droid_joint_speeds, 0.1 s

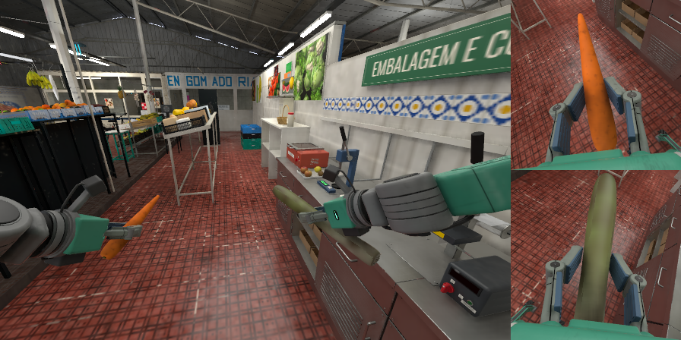R joints 141 49 42 135 45 41 89, 510 -204 1278, 76 31 -56, 38 -93 0, 36. L joints 156 30 20 135 23 26 124, 512 210 1277, 76 -31 -57, -37 -93 0, 23. Torso joints 495. Base. Head -8 20. Camera 134 -13 1540, 93 -13 -34, -14 -99 0

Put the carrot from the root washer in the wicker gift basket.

[0.00, 0.00, 0.00, 0.00, 0.00, 0.00, 0.00, 0.77, 0.00, 0.00, 0.00, 0.00, 0.00, 0.00, 0.00, 1.00, 0.000, 0.063, 0.003, 0.00, 0.00, 0.00]
